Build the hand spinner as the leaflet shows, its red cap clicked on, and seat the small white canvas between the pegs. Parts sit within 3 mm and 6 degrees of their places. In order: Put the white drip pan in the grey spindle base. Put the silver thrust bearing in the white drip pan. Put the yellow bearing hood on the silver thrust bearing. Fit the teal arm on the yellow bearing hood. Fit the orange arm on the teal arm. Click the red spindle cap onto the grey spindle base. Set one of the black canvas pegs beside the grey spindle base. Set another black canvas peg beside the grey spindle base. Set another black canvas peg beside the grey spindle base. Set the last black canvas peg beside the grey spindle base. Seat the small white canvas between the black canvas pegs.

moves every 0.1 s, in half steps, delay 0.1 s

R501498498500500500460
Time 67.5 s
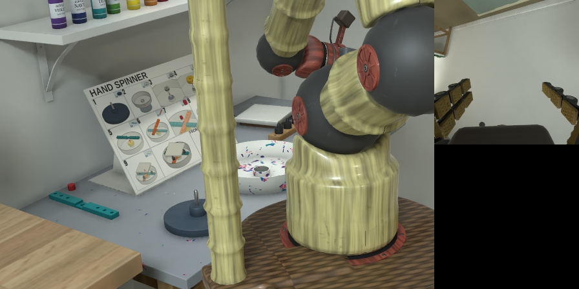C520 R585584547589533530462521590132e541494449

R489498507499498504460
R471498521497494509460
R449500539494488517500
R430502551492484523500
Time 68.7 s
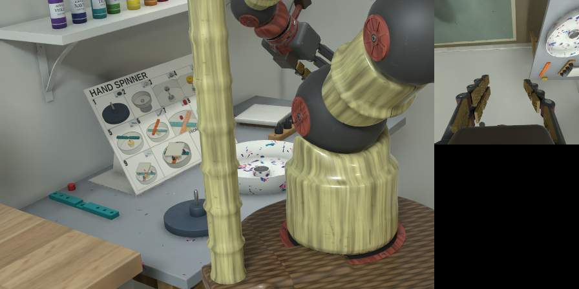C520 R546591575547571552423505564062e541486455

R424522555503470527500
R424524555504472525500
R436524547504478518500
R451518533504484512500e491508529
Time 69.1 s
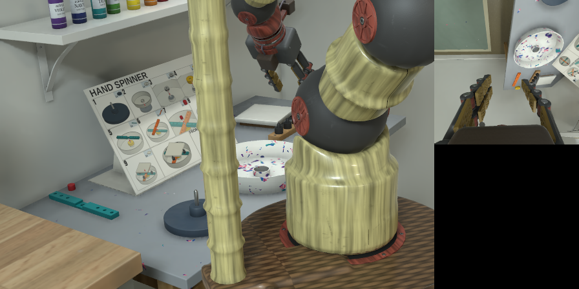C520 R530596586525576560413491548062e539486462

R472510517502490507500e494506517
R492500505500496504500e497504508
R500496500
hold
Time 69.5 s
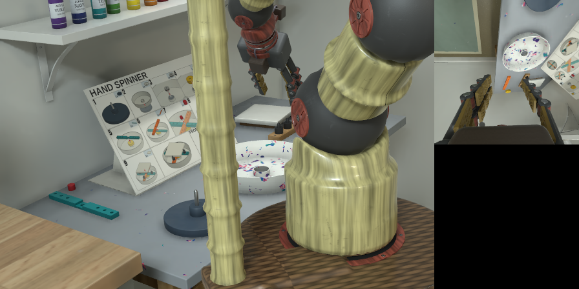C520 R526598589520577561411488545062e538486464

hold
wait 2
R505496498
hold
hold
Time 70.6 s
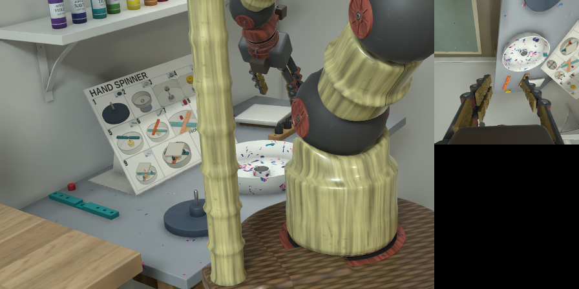C520 R526597589520576561411487544062e540486466

B517473521
B521466526
B525459531
B529453535
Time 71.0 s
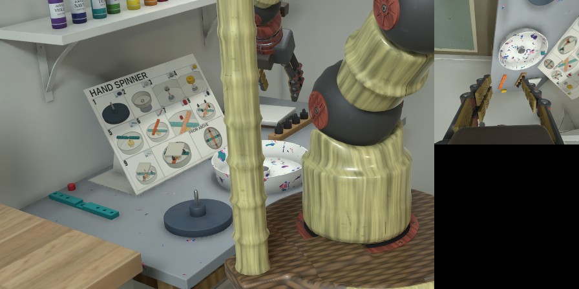C520 R527597599515576563408487538062e550486478

B533449538
B535445541
B536443544
B537441545
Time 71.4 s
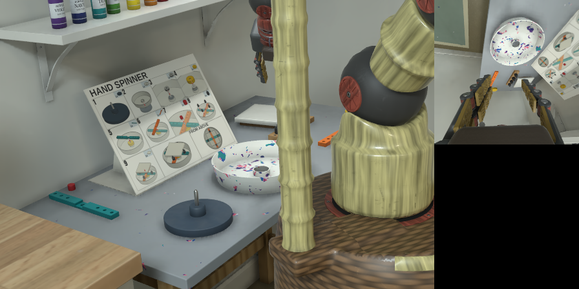C520 R529597617508577564405487527062e565486500

B538441545
B538442545
B537443543
B535445541
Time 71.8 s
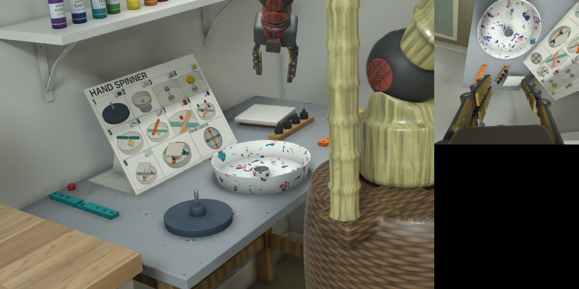C520 R528597634500576564402487515062e576486519

B532449539
B529454536
B526459531
B521466525
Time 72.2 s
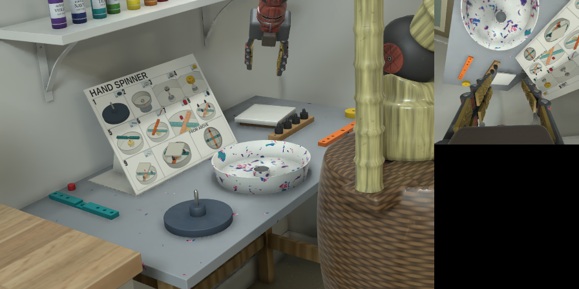C520 R523598654492577564401488503062e589486547

B517473520
B512480515
R503500499 B507488510
B503495504
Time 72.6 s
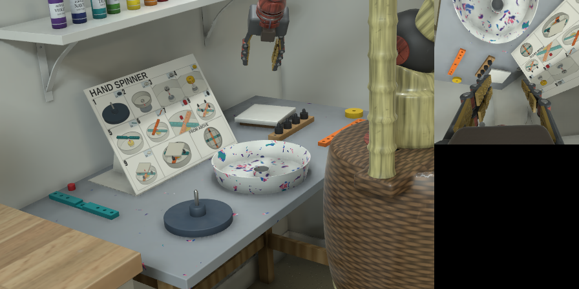C520 R521597661489577563401487497062e592486555

hold
hold
hold
hold
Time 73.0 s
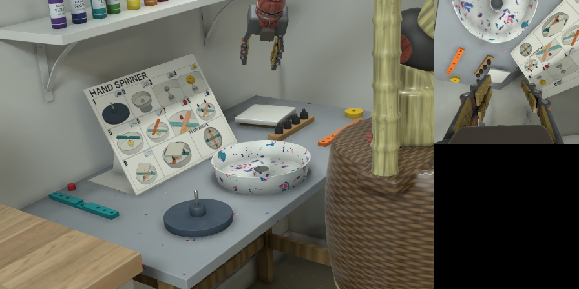C520 R521597661488577563401487497062e591486557

hold
hold
hold
R503506499e497508503
R503516499e497518503
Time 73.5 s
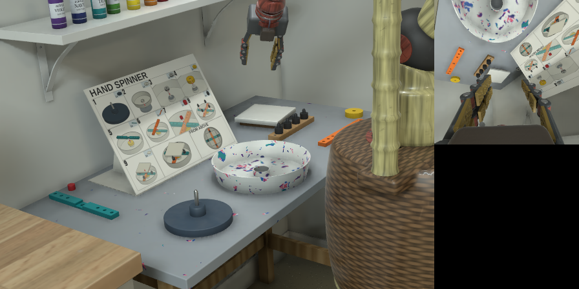C520 R521598661488577563401487497062e591487557

R504528500e497528503
R504538501e497536503
R504546501e496544505
R503554499e496550505
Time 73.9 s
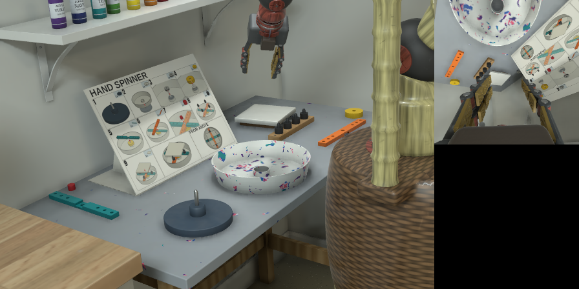C520 R521605662488577563401487497062e591494557

R503552499e497550503
R504548500e497548503
R504544501e497544501
R502544501e497544503
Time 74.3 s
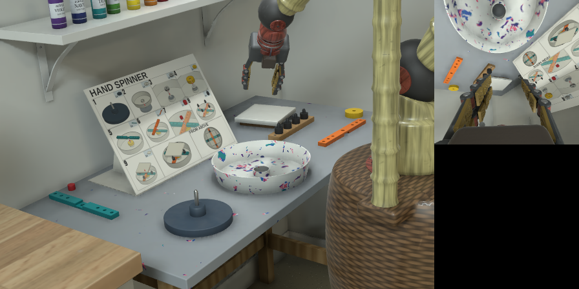C520 R521616661488577563401487497062e591504558

R503544499e497544503
R504540500e499542502
R504540500e499542502
R502540501e497542501
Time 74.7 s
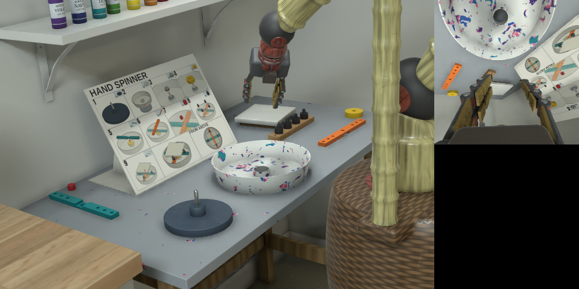C520 R521625661488577563401487497062e591513557

R502542501e497542503
R502540501e497540501
R504540500e497540501
R503540499e497540501
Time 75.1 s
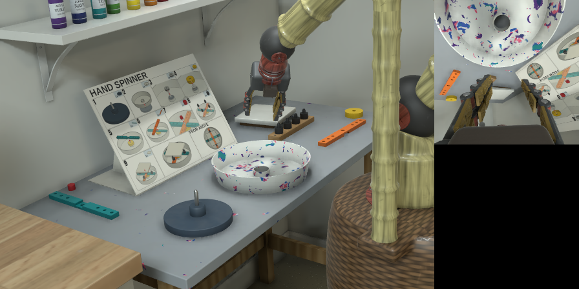C520 R521634661488577563401487497062e591522558

R503540499e497540503
R502538501e497540501
R504538501e499540502
R504536500e499538502
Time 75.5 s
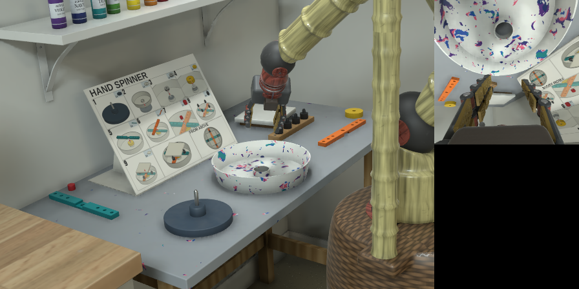C520 R521642662488577563401487497062e591530558

R503536499e497536501
R502536501e497536503
R502532501e497534501
R503522499e503530499
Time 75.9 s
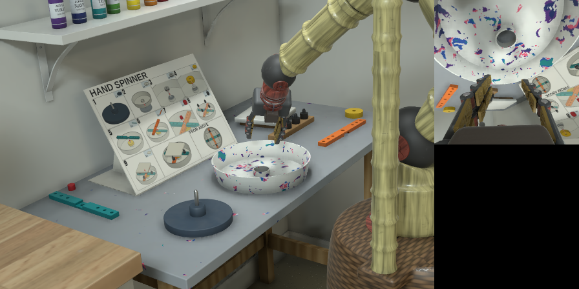C520 R521650662488577563401487497062e591538558

R503510499e503518499
hold
hold
Re497502503
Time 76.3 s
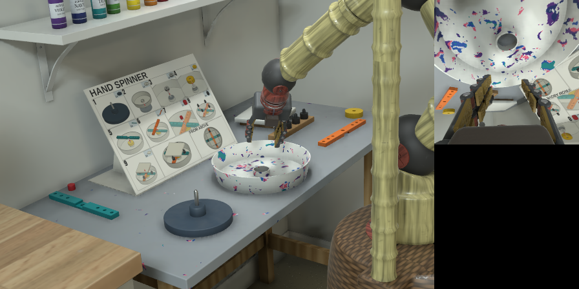C520 R521651661488577563401487497062e592540557

hold
hold
R501498492492500499500
R497494480480502497500
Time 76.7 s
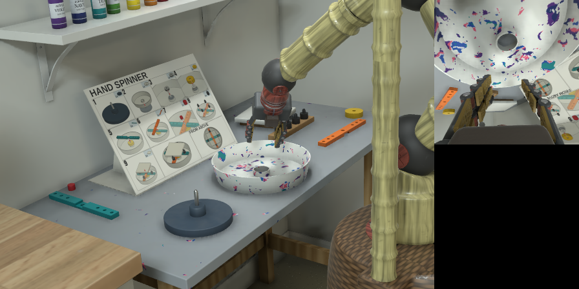C520 R521651661488577563401487497062e592540557

R494498466467504492500
R490508452458504487500
R489518449461504485500
R491526456471504487500
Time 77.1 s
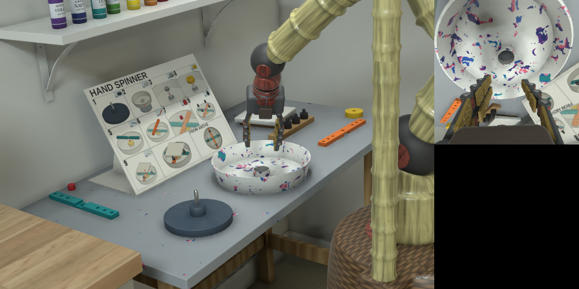C520 R519651653496590543400494502062e586530563

R496522471482502491500
hold
hold
hold
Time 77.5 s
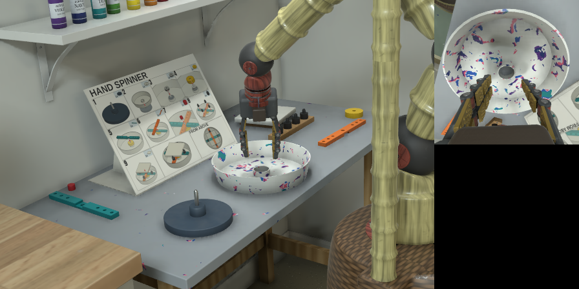C520 R518654648501594533400500504062e580529567

hold
R502502501
R502504501
R502504501
hold
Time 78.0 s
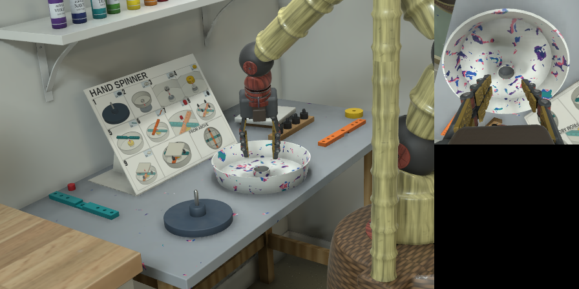C520 R518654648501595533400500503062e580529568

hold
R502518501
R502536501
R504544501
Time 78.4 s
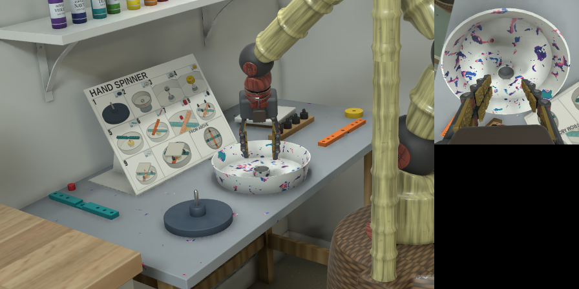C520 R518657648501595532400500503062e579530569

R504540501
R504536500
R502528501
R503516499
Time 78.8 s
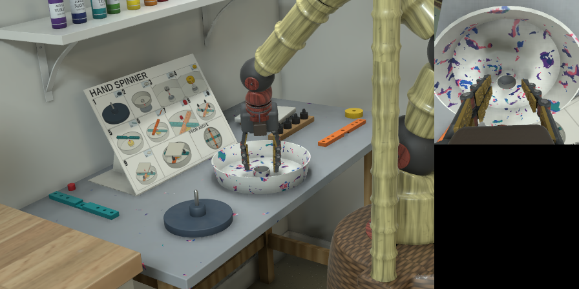C520 R518664648501595532400500504062e576532572

hold
hold
R502502501500502500460
R502502501500502500460
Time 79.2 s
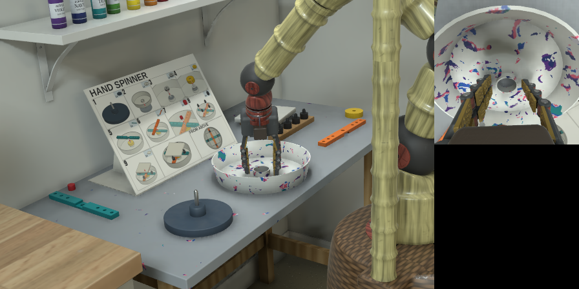C520 R518666648501595533400500504062e575532572

R503502499499500502460
hold
R502502501500500500460
R502504501500500500460
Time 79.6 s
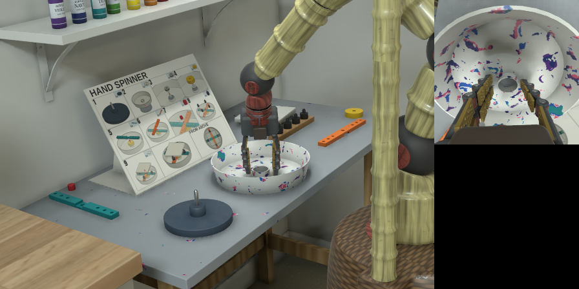C520 R518666648501595532400500504051e575532572

R504504500500500500460
R504504500499500502490
R504504500499500502490
R503504499500500500490
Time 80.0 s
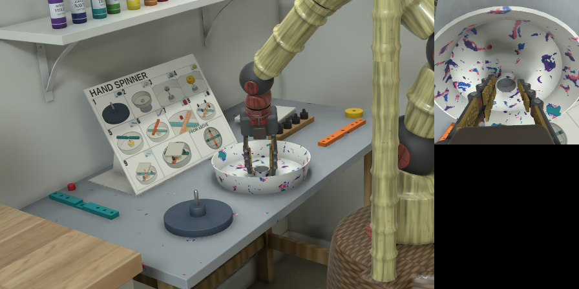C520 R518666648502595532400500504045e575532572

hold
hold
hold
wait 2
R501480496499500502500
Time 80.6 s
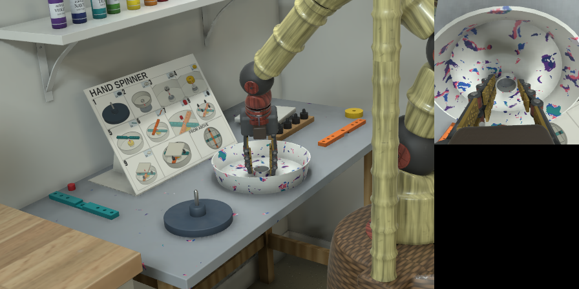C520 R518666648502595532400500504045e575532572

R494458487499496504500
R476442461495486509500e533484463
R459442433489478513500
R446442420487470519500
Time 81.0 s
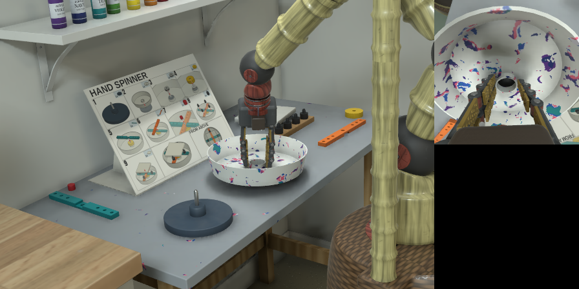C520 R513656640494596528400495495045e582529565

R443444417487464519500
R444450415490462511500
R443452413494460504500
R442458410499458502500
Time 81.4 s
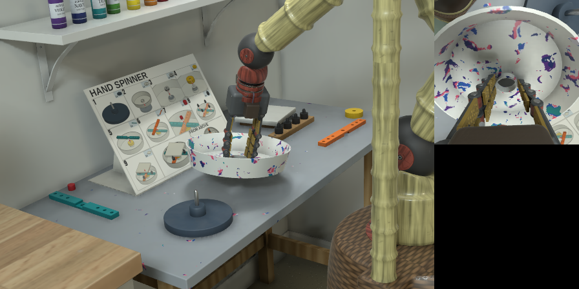C520 R500645622480596518406486469045e589525559

R440462408502458501500
R439472405505460498500
R439482407510462495500
R442498410515466495500
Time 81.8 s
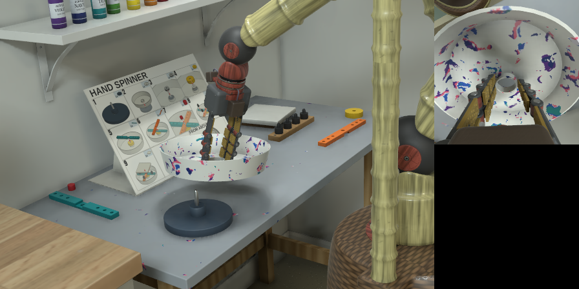C520 R487639603478596517419491442045e590524558

R446508416517472495500
R459514433511482498500
R474516456507488498500
R489512479
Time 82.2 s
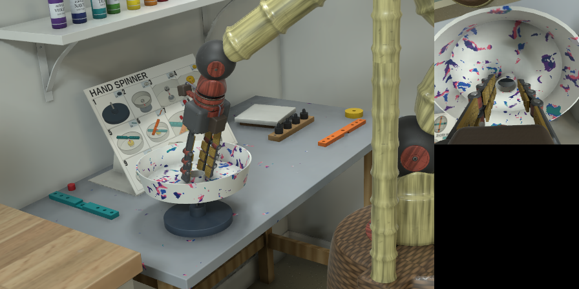C520 R478642589478595523428500430045e584525559

hold
hold
hold
hold
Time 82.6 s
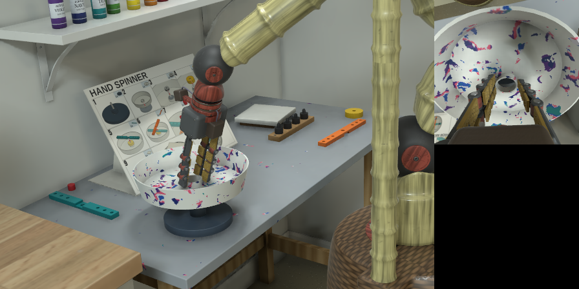C520 R478642588478595523429500430045e583525559

hold
hold
R502496501
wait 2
R503500499
hold
R504510500e492508499
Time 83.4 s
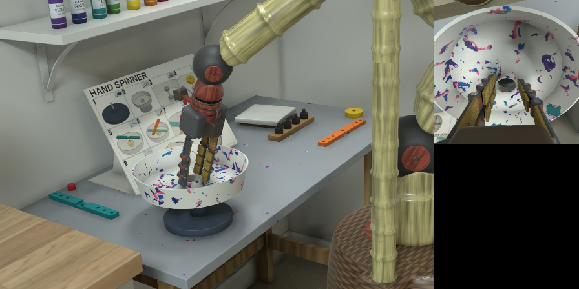C520 R477642588478595523429500430045e583525559

R509528503e487512501
R513544505
R509546503
R508542503
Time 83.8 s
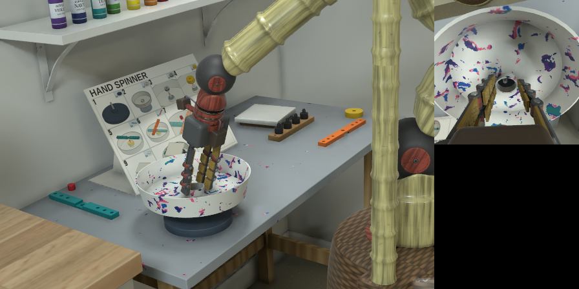C520 R479649589477595523429500430045e582527560

R506532502
R504522500
R503522499
R503524499
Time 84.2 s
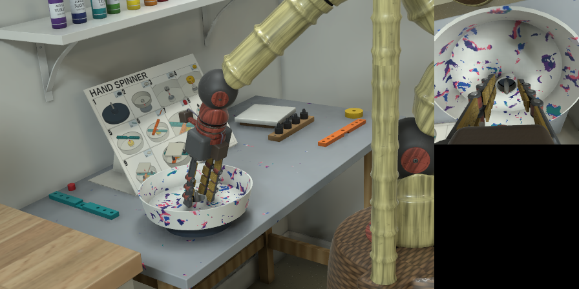C520 R479657589478595523429500430045e578529560

R502526501
R503520499
hold
hold
